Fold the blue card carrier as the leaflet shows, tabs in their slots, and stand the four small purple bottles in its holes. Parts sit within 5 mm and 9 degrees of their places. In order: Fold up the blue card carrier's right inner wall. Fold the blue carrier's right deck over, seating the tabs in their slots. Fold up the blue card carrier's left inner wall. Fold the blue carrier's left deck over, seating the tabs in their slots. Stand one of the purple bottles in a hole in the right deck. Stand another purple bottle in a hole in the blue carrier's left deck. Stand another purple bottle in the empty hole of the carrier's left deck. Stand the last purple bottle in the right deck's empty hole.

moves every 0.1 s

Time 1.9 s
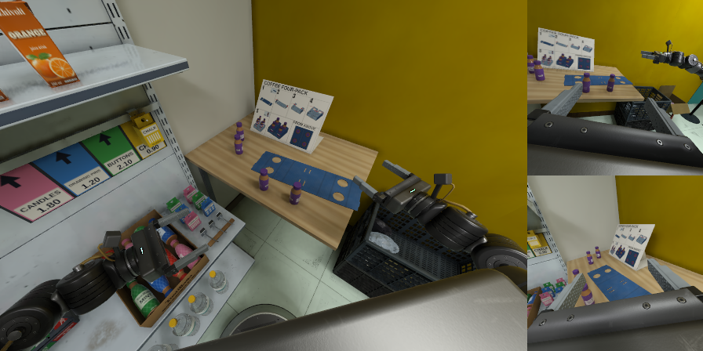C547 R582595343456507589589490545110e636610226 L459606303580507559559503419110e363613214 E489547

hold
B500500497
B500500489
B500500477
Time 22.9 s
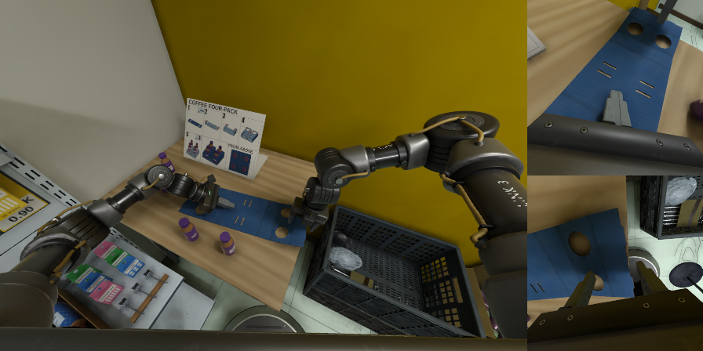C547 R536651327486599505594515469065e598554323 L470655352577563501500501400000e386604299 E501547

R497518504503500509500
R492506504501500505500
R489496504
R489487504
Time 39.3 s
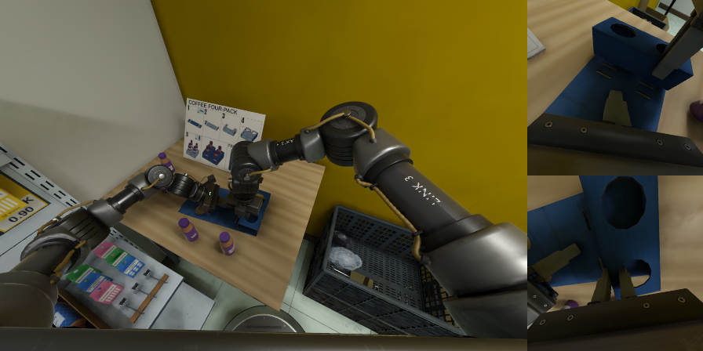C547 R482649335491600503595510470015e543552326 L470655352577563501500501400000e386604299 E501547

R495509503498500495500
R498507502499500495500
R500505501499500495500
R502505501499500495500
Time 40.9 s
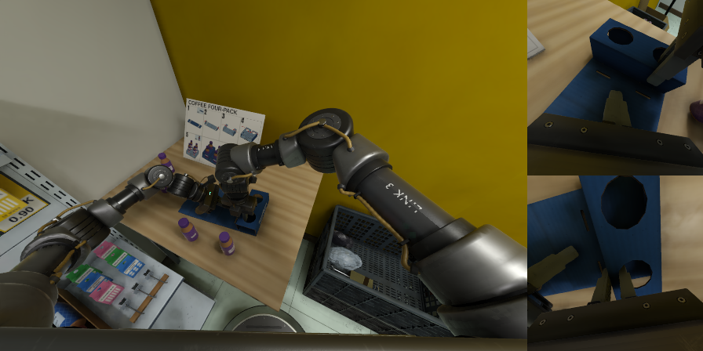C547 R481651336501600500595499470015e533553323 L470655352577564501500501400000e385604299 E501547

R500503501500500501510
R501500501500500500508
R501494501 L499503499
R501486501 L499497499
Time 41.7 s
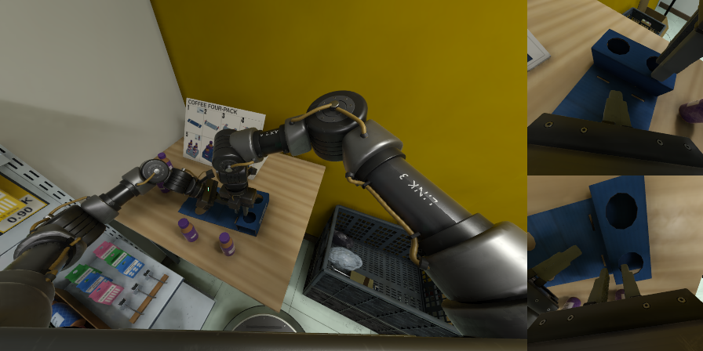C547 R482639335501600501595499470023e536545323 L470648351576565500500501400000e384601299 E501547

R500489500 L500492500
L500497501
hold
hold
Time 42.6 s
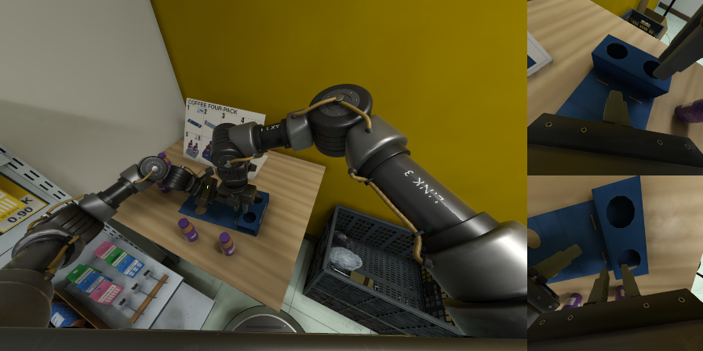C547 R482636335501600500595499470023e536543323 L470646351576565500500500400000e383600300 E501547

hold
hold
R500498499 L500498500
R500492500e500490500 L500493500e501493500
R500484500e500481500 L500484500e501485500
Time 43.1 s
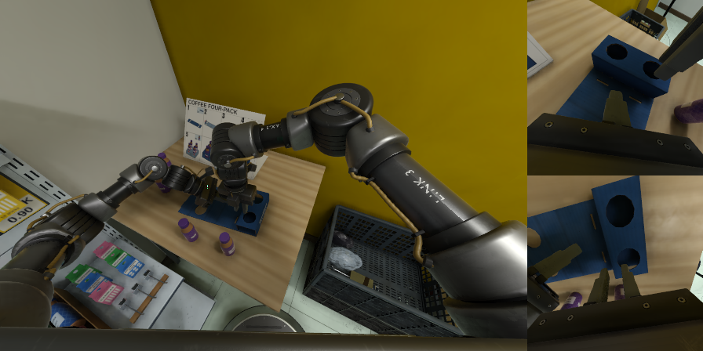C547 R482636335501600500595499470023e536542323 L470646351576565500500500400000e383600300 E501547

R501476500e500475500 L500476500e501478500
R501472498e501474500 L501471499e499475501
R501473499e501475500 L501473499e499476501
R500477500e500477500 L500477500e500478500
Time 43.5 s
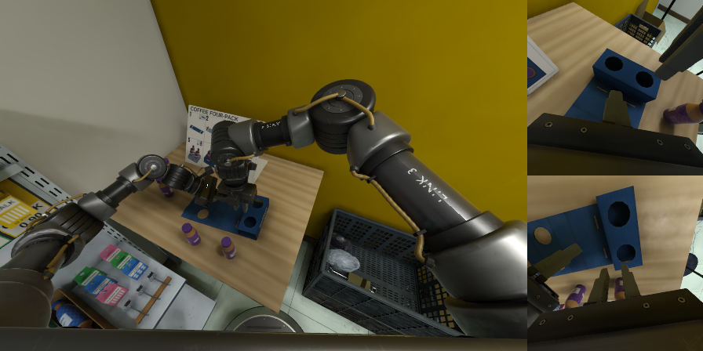C547 R482634335501600500595499470023e536541323 L470644351576565500500501400000e383600300 E501547

R500479501e500478500 L499479500e500478500
R500479500e500478500 L500478500e500478500
R500478500e500478500 L500478500e500477500
R500479500e500479500 L501479500e501478500
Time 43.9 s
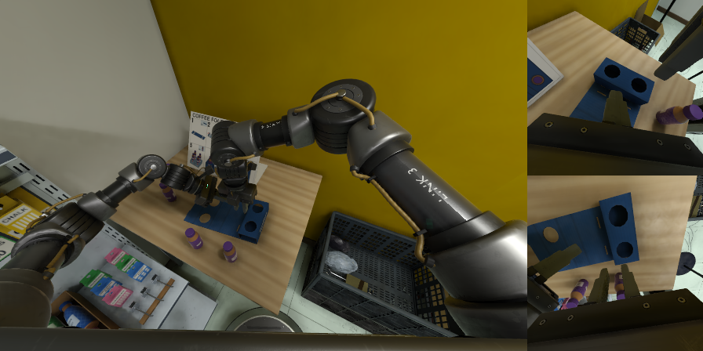C547 R482634335501600500595499470023e536541323 L470644351576565500500500400000e383600300 E501547

R500482500e500481500 L501482500e501479499
R500489500e500487500 L500489500e501485499
hold
hold
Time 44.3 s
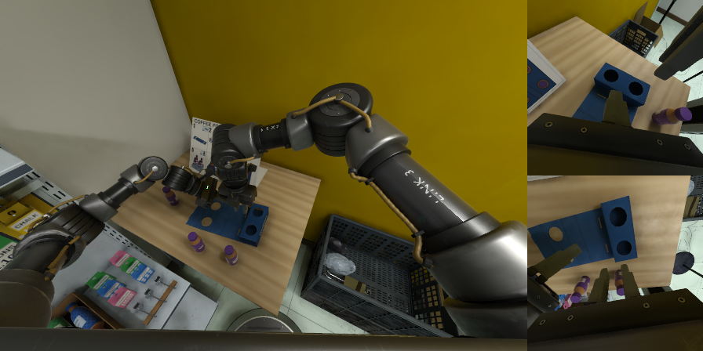C547 R482636335501600500595499470023e536542323 L470647351576565500500500400000e384601300 E501547

hold
hold
hold
B500500502
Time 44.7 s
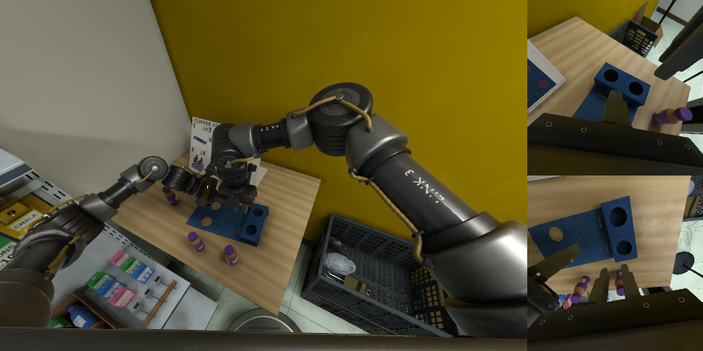C547 R482636335501600500595499470023e536542323 L470646351576565500500500400000e384601300 E501547

B496500512
B491500530
B486499549
R496498496 L497498496 B483499560
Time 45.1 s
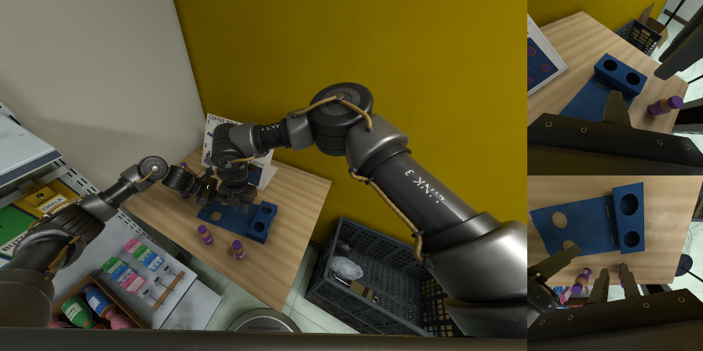C547 R481636335500600500595500470023e538542322 L470646350576565500500500400000e385601303 E501547

R496499496 L496498496 B482499562
B484499554
B488500540
R504500502 L504501502 B494500519
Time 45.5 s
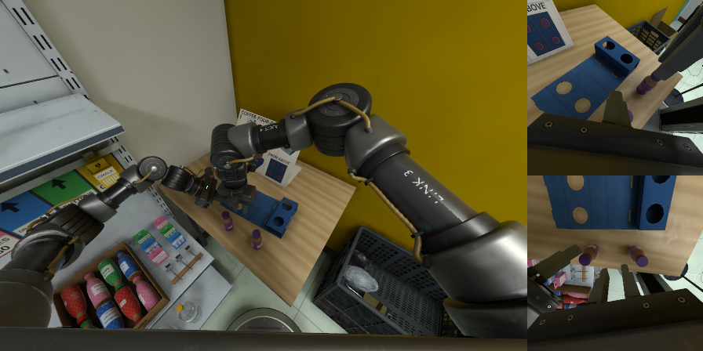C547 R482636335501600501595499470023e537542324 L470646351576564500500501400000e385601302 E501547

L505501503
R503500503
hold
R500500499
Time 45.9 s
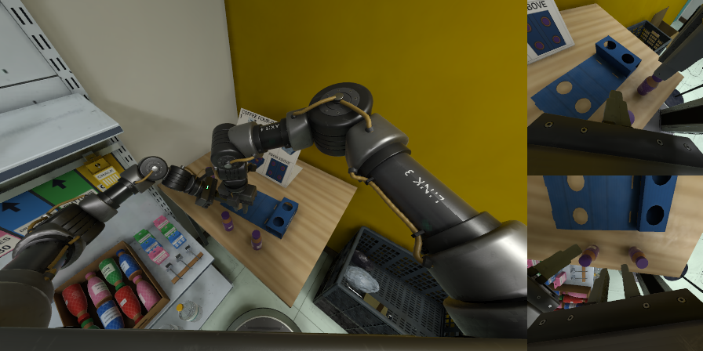C547 R482636335501600500595499470023e536542322 L470646350576565500500500400000e383601299 E501547

hold
hold
hold
hold
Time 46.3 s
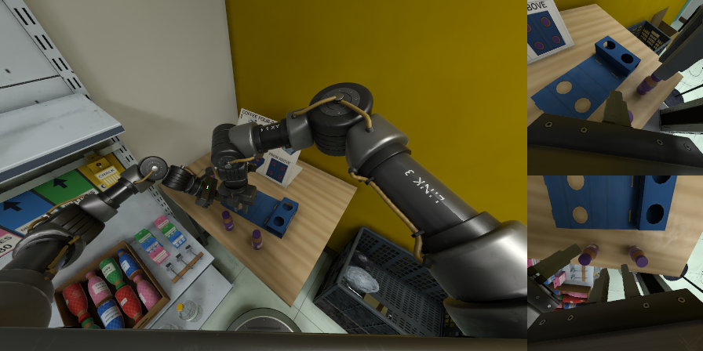C547 R482636335501600500595499470023e536542323 L470646351576565500500500400000e383601300 E501547

hold
hold
R502501500501498501477 L500501502499498501540
R505502502502495501500 L500503506498495503540
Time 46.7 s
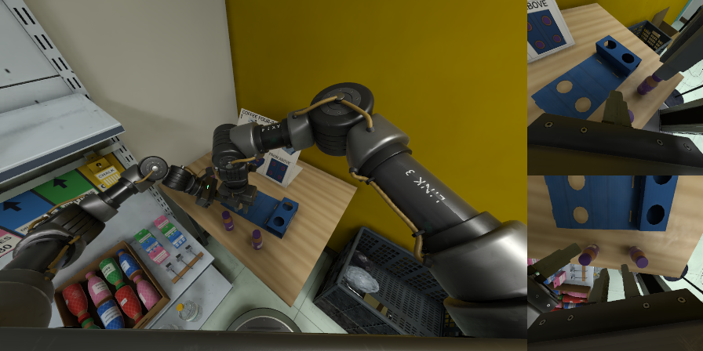C547 R482637335500600501596500471022e537542323 L470647351576565501502500400006e384601300 E501547

R510505505504490502500 L500507512497491505540
R513507506506486503500 L500510517496488507540
R516509507507483504500 L499512520495485508540
R517509507507482505500 L498512521494483509540
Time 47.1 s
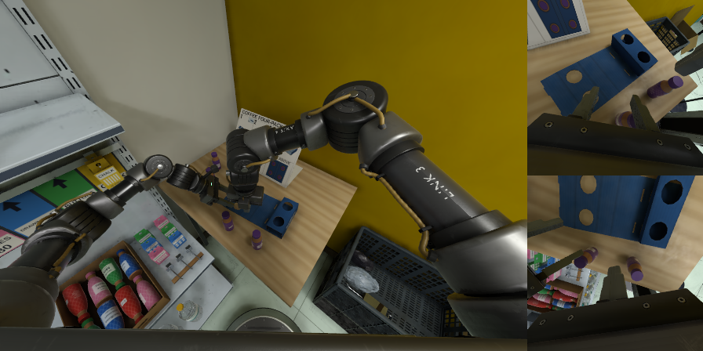C547 R487640337495600509599505490000e543542325 L469651358568572509519494402064e386601302 E501547

R517509508507482505500 L498514521494483510534
R516509508507482505500 L498514521494483510500
R516509508508481504500 L498515521494483509500
R517509508508481504500 L497515521494483509500
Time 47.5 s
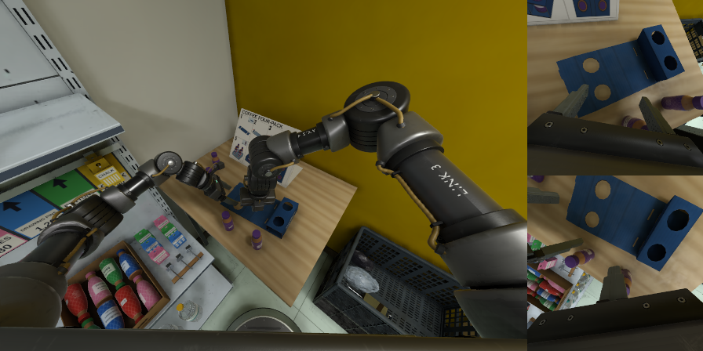C547 R494643340486598516598511517000e554543327 L469656366555582517542490410091e392600306 E501547

R516508507507482504500 L496515520495484509500
R516508507507482505500 L496515519495483510500
R516509507507482505500e532503501 L496516520494483510500
R517509507508482505500e532504500 L496516520494483510500
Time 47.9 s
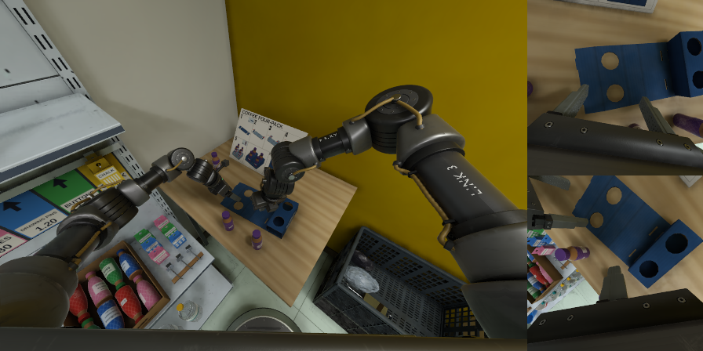C547 R500647343475595521590514542000e566545328 L467663374540589521563490423091e401599312 E501547

R517509507508481504500e533507499 L495517520494483509500
R516509506507481504500e535510498 L495517519494483509500
R516509506507481504500 L495516518494483509500
R516508506507482505500e538516495 L495514517495485508500
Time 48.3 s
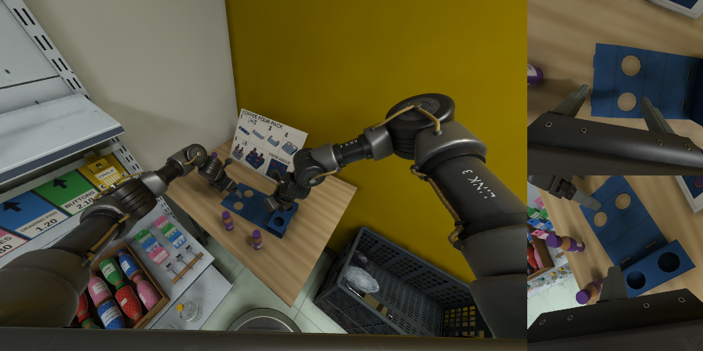C547 R507651346465591523575513565000e579548327 L465670382524595520580493440091e413597317 E501547

R516509506508482505500e540522493 L496512512497489506500
R516508506508482505500e538519492 L497507507498493504500
R516508506508481504500e534517491 L499503503499496503500
R515507506507481504500e533520489
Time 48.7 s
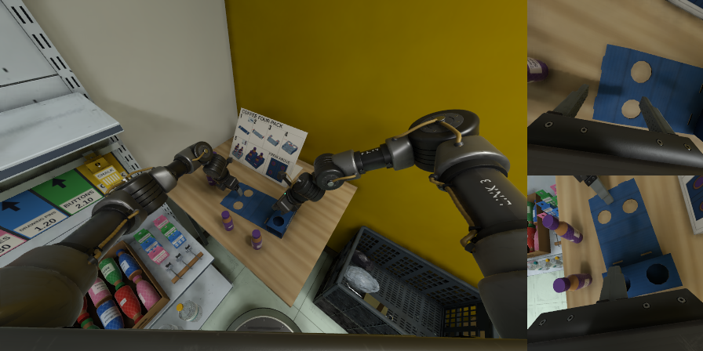C547 R513653348454586522556509582000e593554324 L464671385517597520585496448091e420594320 E501547

R516509505507481504500e531521488
R516508505508482505500e526514489 L500499500
R516509505508482505500e520509491
R514508504507483504500e518512491
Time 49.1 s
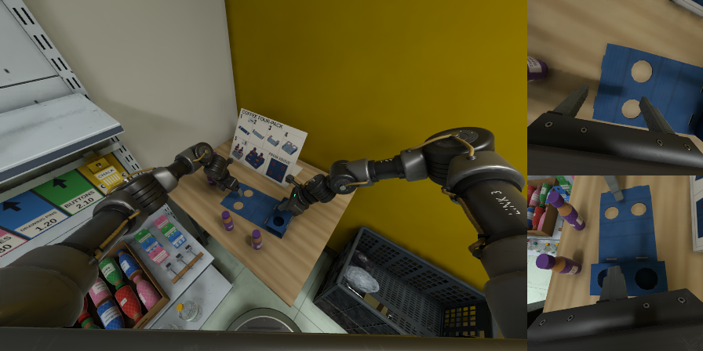C547 R519657350444581517533503594000e604562320 L464672385517597520585496448091e420595320 E501547

R511504504505488503500e516512491
R507504502503492502500e510511494
Re506506496
hold
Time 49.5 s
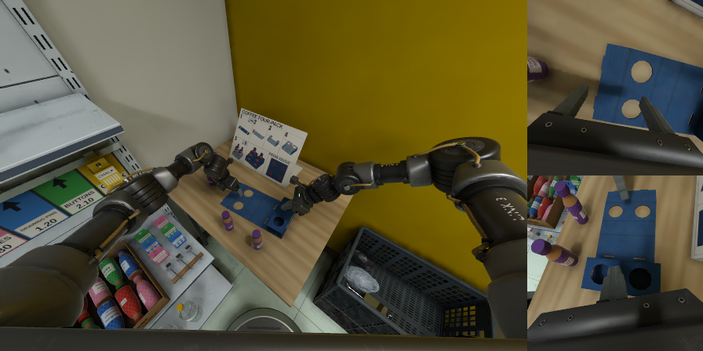C547 R522658351440579515524500597000e608566318 L464672385517597520585496448091e420595320 E501547

hold
R500500500
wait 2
R501508500 L502507499
R501518500500499500500 L504515498
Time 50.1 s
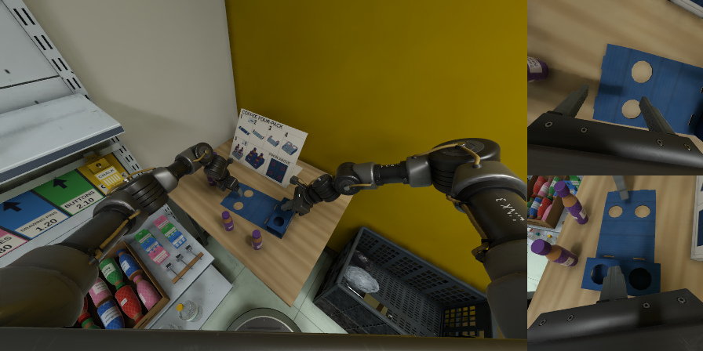C547 R522659351440579515524500597000e608567317 L464673385517597520585496448091e421595320 E501547

R501525499 L505522497
R501526500 L505522499
R501520500 L502518499
R500513500 L501512498
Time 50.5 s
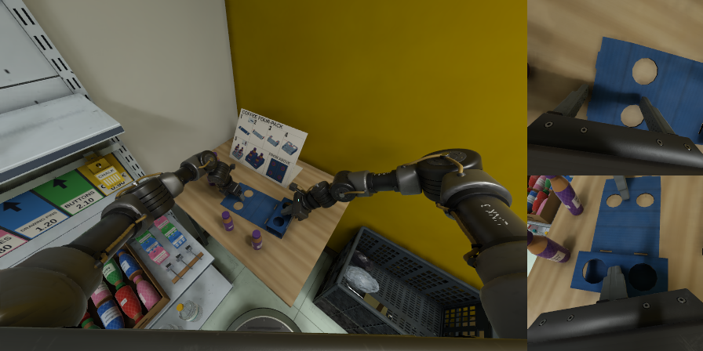C547 R522669351440579514523500597000e606573317 L466681384517597519585496448091e424598319 E501547

R500507499 L503505498501500499500
L505503497
L506502497
L507502497
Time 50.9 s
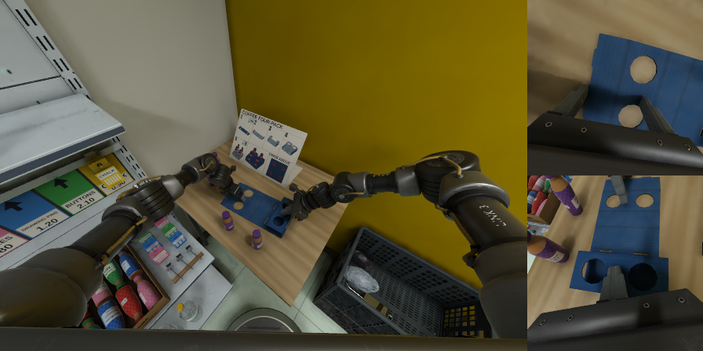C547 R522669352439578515523499597000e606574317 L467682384517596521585497448092e424600319 E501547

L507502497
L506501497
L506498497
L506494498
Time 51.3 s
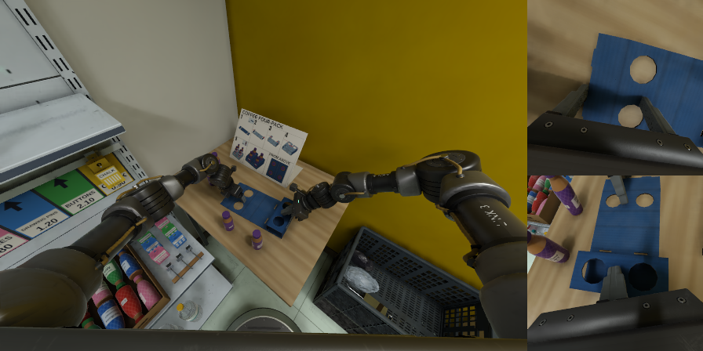C547 R523669352440578515523500597000e607574317 L467682383516596521586497448092e424600319 E501547

L506489498499501499500
L507486498
L508482497
L509480497
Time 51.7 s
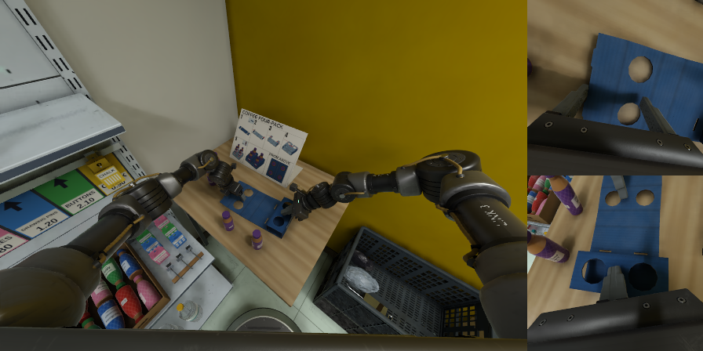C547 R523669352440578515523500597000e607574317 L468677383516596521585498448092e422598319 E501547

L511476496
L513475495
L515473493
L518473492
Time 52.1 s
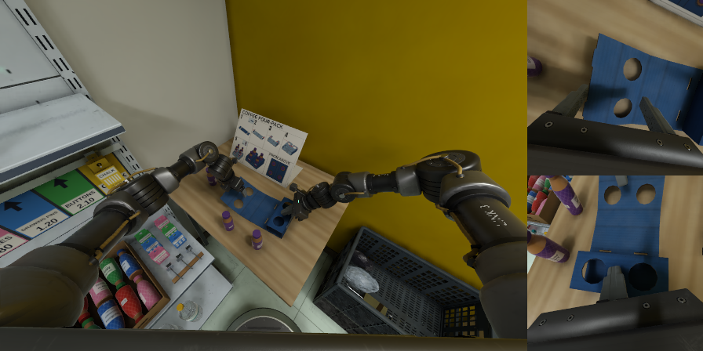C547 R523669352440578515523500597000e607574317 L470667381516596521586498448092e421595321 E501547

L521474490
L520479490e502488506
L510496496e498489505
L496513504499501498495
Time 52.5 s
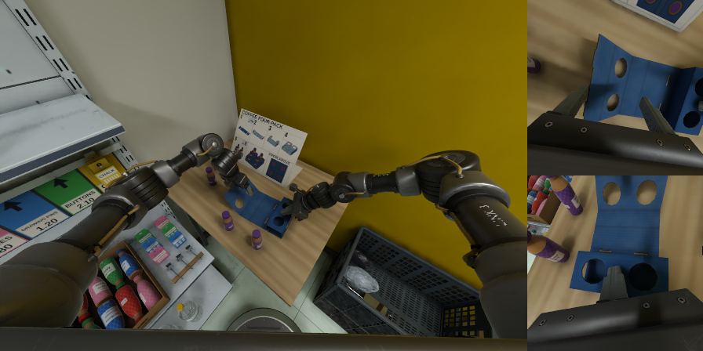C547 R522669352440578515523499597000e606574318 L476659378516596521585497448091e421590323 E501547

L485523510
L479524514499500499488
L476522515
L476518516
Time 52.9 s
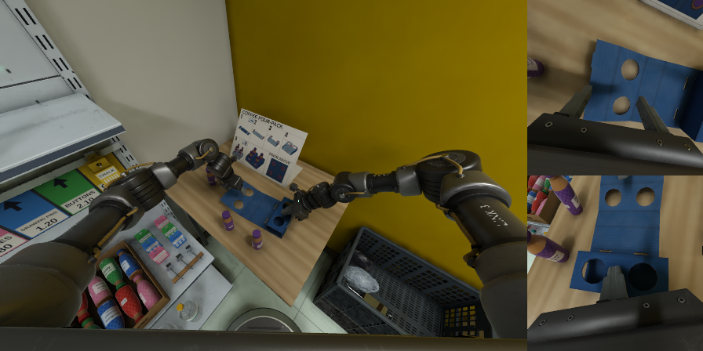C547 R522668352440578515523499597000e606574317 L468667383517596520585496448079e419591322 E501547

L482510512
hold
hold
hold
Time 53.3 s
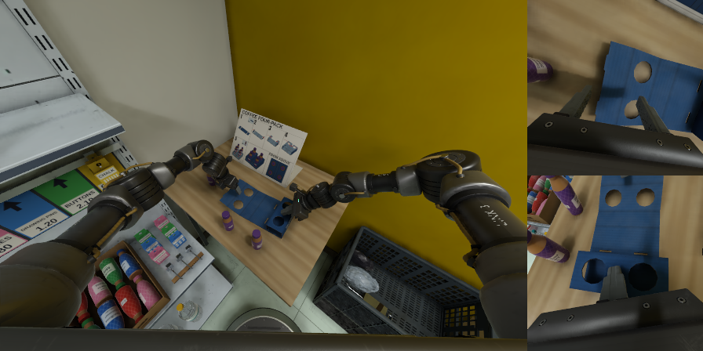C547 R522668352440578515523499597000e606574317 L464670386517596520585496448079e419591322 E501547

hold
hold
L499502502
hold
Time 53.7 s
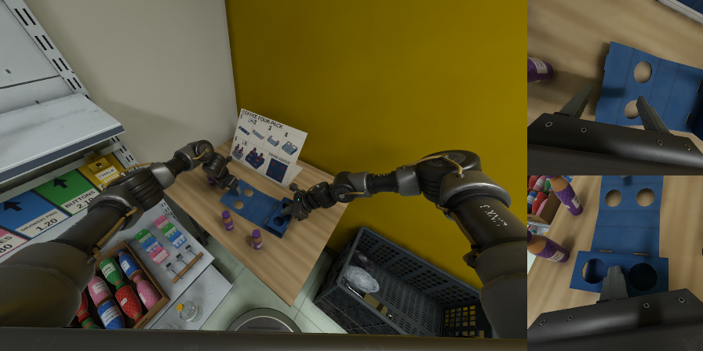C547 R522668352439578515523499597000e606574317 L463670386517596520585496448079e419591322 E501547

hold
hold
L498512503496500493483
L497521504492500487481
L499521501492500488500
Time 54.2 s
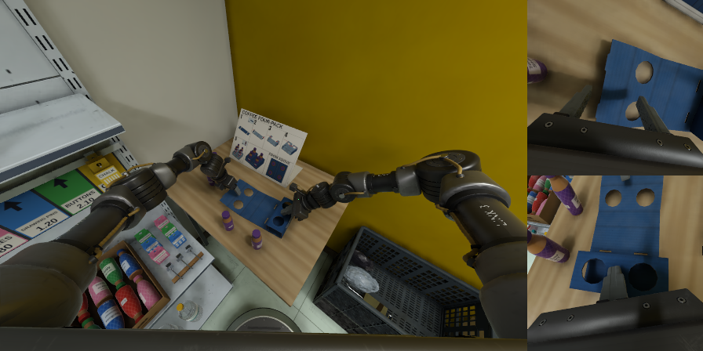C547 R522668352439578515523499597000e606574318 L463674386525596515584486448075e421591323 E501547

L506510498496500493500
L509498496
L508490496
L507485497
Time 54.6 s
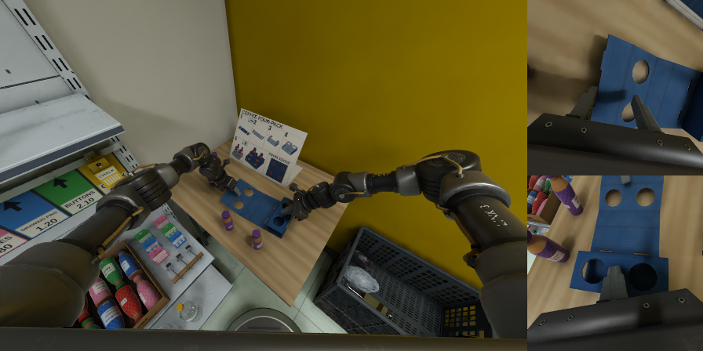C547 R522668352439578515523500597000e606574317 L465674385530594512584480449061e422592323 E501547

L508484496
L509483495
L511482494
L514483493
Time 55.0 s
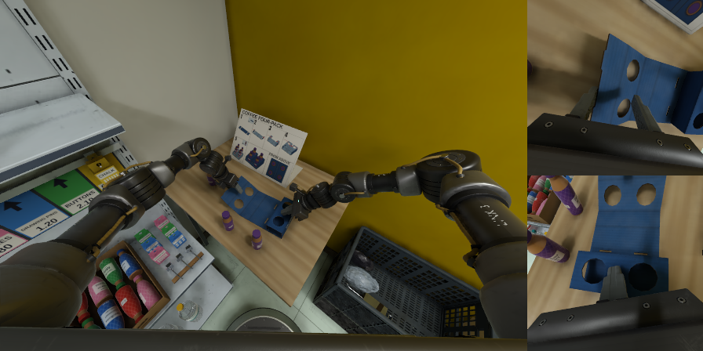C547 R522668352440578515523500597000e606574317 L468667383530595513584480449061e419591323 E501547

L515485492
L511491494
hold
hold
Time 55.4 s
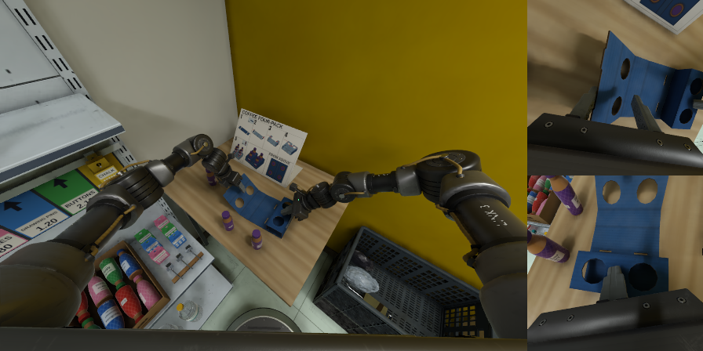C547 R522668352439578515523499597000e606574317 L472662381530594512584480449061e418590323 E501547

L501501501499500499460
L501501501499500499460
L501501501500500500460
L501502500500500500460
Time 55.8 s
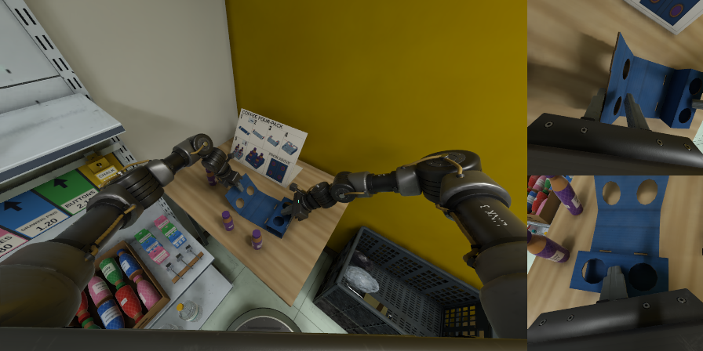C547 R522668352440578515523499597000e606574317 L473662381531594512584479449028e419590323 E501547

L501502501500500500472
L500501501
hold
hold
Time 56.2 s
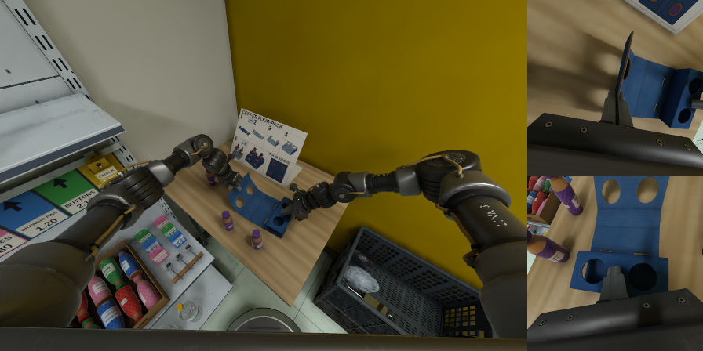C547 R522668352439578515523499597000e606574317 L473663380531594512583479449002e418590323 E501547

L498502502501500501500
L495507504504500507500
L491514506508500513500
L491519507510500517500
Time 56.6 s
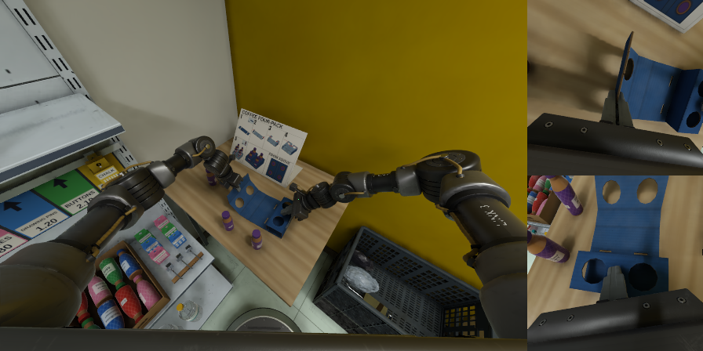C547 R522668352439578515523499597000e606574317 L471665381524596516585488448002e419591322 E501547

L492521506510500517500
L495521504510500517500
L496521503510500518500
L498521502510500518500
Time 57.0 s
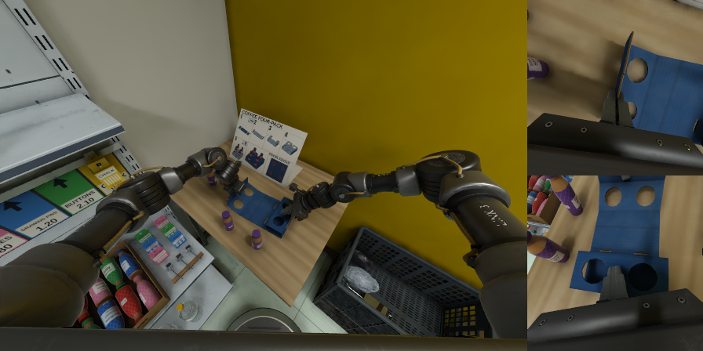C547 R522668352439578515523499597000e606574317 L469673383501595530584516449002e423594322 E501547

L499520501509500516500
L500514501505500510500
hold
hold
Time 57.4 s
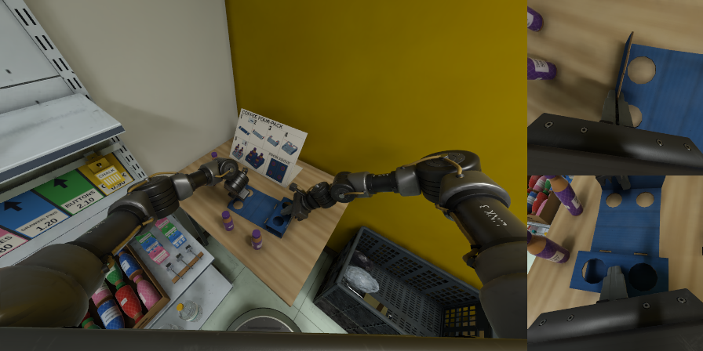C547 R522668352439578515523499597000e606574318 L468678383487591539581533451002e428597321 E501547

hold
L501503500496500494540
L502503499493500489540
L503503498491500485540
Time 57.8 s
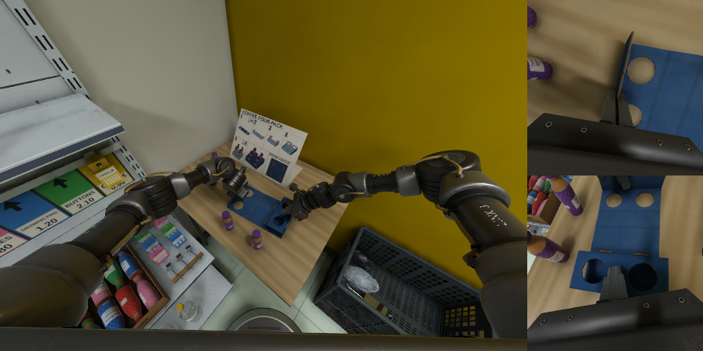C547 R522668352439578515523499597000e606574317 L469678383494594535583525449008e426596321 E501547

L502502496490500484540
L499501493490500483540
L498500490489500482540
L498500488489500482540
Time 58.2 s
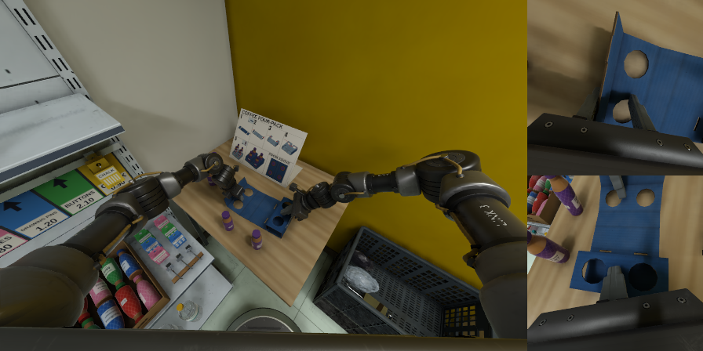C547 R522668352439578515523499597000e606574317 L469678380515596522585499448056e420597320 E501547

L499498487489500482532
L501498484489500482500
L501498484490500483500
L501498489493500489500
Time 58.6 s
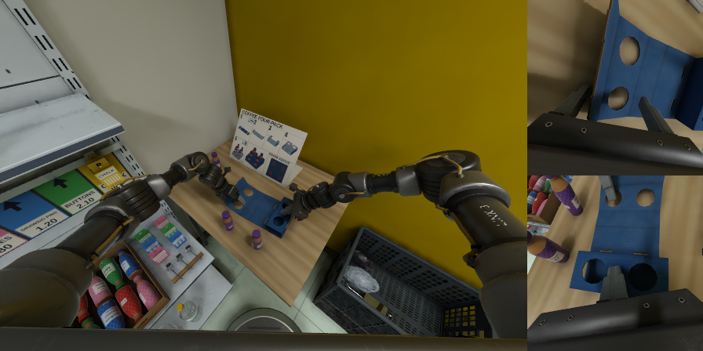C547 R522668352439578515523499597000e606574317 L469677374538592508582471450088e414598318 E501547

L500499496497500495500
hold
hold
L506501498
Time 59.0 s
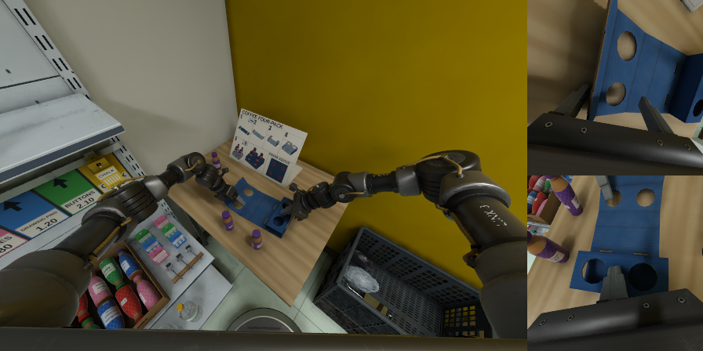C547 R522668352439578515523499597000e606574317 L469677372542591505580466451088e413599317 E501547

L511500495
L512498493
L509495495
L507491496
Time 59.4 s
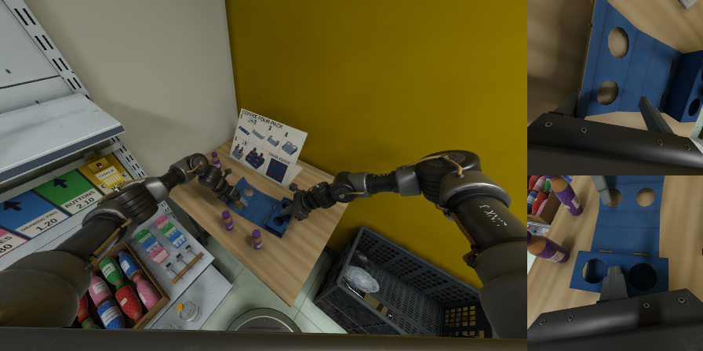C547 R522668352439578515523499597000e606574317 L473676370542591505580466451088e413600316 E501547

L506488498
L508486497
L511485495
L516486492
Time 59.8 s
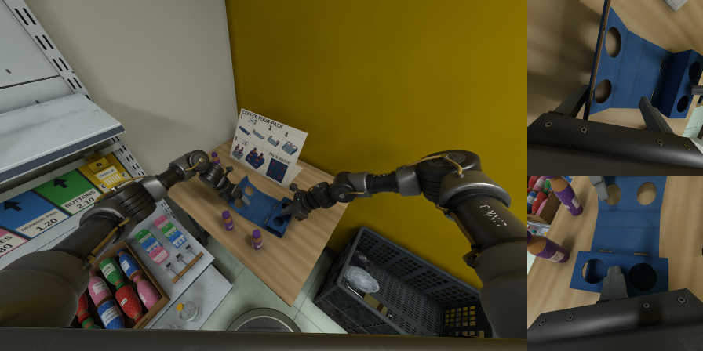C547 R522668352439578515523499597000e606574317 L476670368542591506580466451089e412599317 E501547

L520489489e505505498
L524494486499500499500
L527499486499500498500
L528500486497500495500e508505500
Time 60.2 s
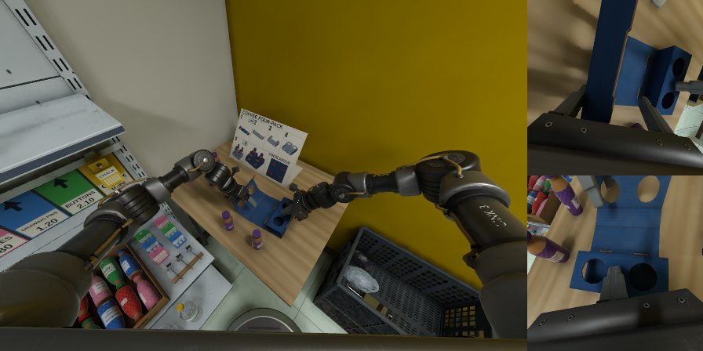C547 R522669352439578515523499597000e606574317 L484667363542591505580466451089e414601316 E501547

L528498486495500492500e505502501
L526497487492500488500
L524499488491500485491
L519503490491500485500
